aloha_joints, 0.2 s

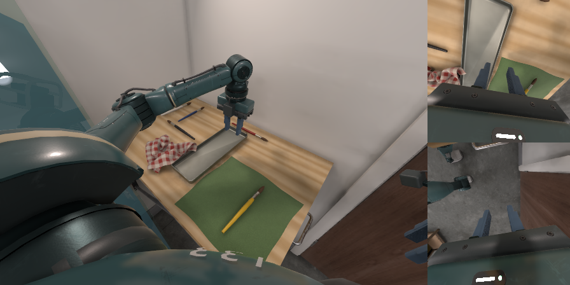R joints 71 46 -67 111 80 -103 -28, 427 -196 936, 0 -1 -100, 100 -2 0, 36. L joints 69 47 -58 87 74 -106 35, 514 292 945, 0 0 -100, 0 -100 0, 36. Torso joints 374. Base. Head 38 42. Camera 95 52 1309, 59 46 -67, 62 -79 0
[1.203, 0.812, -1.007, 1.527, 1.299, -1.842, 0.606, 0.33, 1.231, 0.809, -1.167, 1.936, 1.401, -1.799, -0.493, 0.33, 0.374, 0.000, 0.000, 0.000, 0.664, 0.731]

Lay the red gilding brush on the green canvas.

[1.200, 0.800, -1.001, 1.504, 1.289, -1.832, 0.662, 0.33, 1.231, 0.809, -1.167, 1.936, 1.401, -1.799, -0.493, 0.33, 0.374, 0.000, 0.000, -0.001, 0.663, 0.731]
